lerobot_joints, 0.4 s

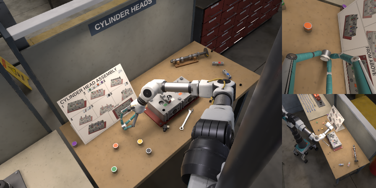R joints -15 66 3 94 -90 49 -134, 504 -414 879, 49 34 -80, 57 -82 0, 21, tips 0 -32 200, 9 5 200, -8 5 201. Torso joints 439. Base. Camera 40 179 1952, 32 -58 -75, -92 -37 -10
{"j1.pos": -15.0, "j2.pos": 66.2, "j3.pos": 2.6, "j4.pos": 93.9, "j5.pos": -89.8, "j6.pos": 49.2, "j7.pos": -133.7, "grip.pos": 12, "thumb_x.pos": 0.0, "thumb_y.pos": -31.7, "thumb_z.pos": 199.7, "index_x.pos": 8.5, "index_y.pos": 5.0, "index_z.pos": 199.8, "middle_x.pos": -8.1, "middle_y.pos": 5.5, "middle_z.pos": 200.8, "t1.pos": 439.4, "forward.pos": 0.0, "left.pos": 0.0, "turn_left.pos": 0.0}

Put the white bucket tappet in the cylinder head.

{"j1.pos": 17.7, "j2.pos": 64.2, "j3.pos": -19.3, "j4.pos": 91.5, "j5.pos": -109.1, "j6.pos": 78.2, "j7.pos": -115.7, "grip.pos": 4, "thumb_x.pos": 0.0, "thumb_y.pos": -23.1, "thumb_z.pos": 197.9, "index_x.pos": 7.2, "index_y.pos": -0.8, "index_z.pos": 198.6, "middle_x.pos": -5.4, "middle_y.pos": -2.3, "middle_z.pos": 198.7, "t1.pos": 439.2, "forward.pos": 0.0, "left.pos": 0.2, "turn_left.pos": 0.0}
